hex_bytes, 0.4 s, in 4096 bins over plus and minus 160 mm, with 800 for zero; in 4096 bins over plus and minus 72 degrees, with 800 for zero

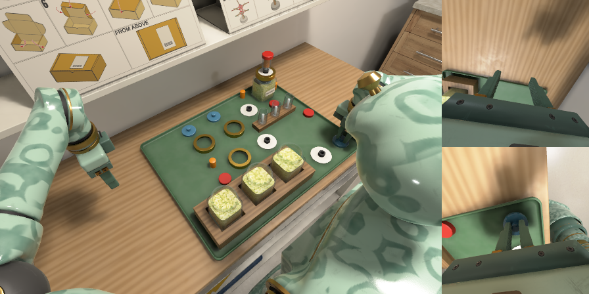R 393 628 517, 0 100 0, 59 0 -81, 16. L -294 482 300, -1 100 -1, -59 0 81, 60. Base. Camera 662, -3 79 61, 100 4 0

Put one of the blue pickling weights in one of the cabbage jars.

54379E4F3800800800FFC800800800800800800749800800800
